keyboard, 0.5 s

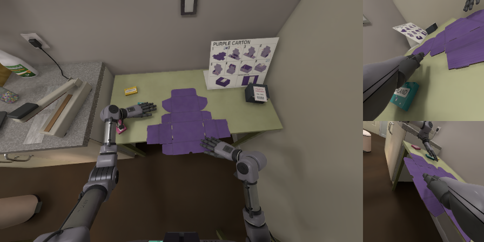R 190 712 105, -14 99 -2, -76 -9 65, 29, tips 56 104 74, 30 143 97, 5 153 102, -20 145 97, -44 120 88. L -250 743 359, 27 96 9, -81 27 -53, 30, tips 56 -104 74, 30 -143 97, 5 -153 102, -20 -145 98, -44 -120 88. Base. Head 0 66. Camera 1511, 0 91 41, 100 0 0

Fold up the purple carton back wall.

R> a15 f30 s35 i1 j2 L> d7 f18 w32 i2 e1 l3 x1
